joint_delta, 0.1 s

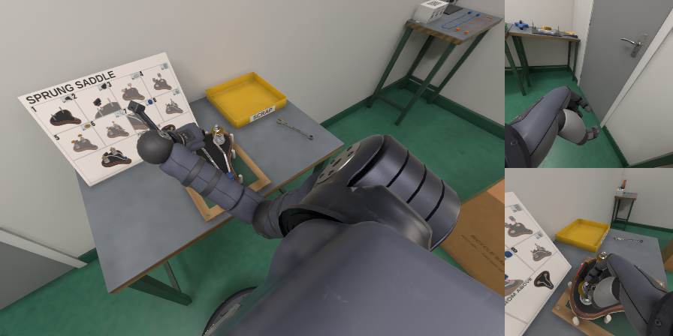R joints 20 5 -16 108 -38 -106 106, 562 -279 927, 58 -7 -81, -12 -99 0, 1, tips 11 39 122, 17 65 126, 7 45 63, -10 43 56, -22 42 51. L joints 8 50 -27 125 -3 -75 128, 536 303 931, 68 -31 -67, -41 -91 0, 19, tips 15 -23 125, 15 -70 125, 7 -44 74, -10 -41 66, -21 -39 60. Torso joints 715. Base. Head -50 53. Camera 98 -56 1418, 38 -46 -80, -77 -64 0

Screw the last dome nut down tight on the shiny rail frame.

R500500500499500500500507t502492501i499504500m500499504r500498502l501499501 L500500500500500500500501t500499500i499500500m500500500l500500500 B500500500 E501500
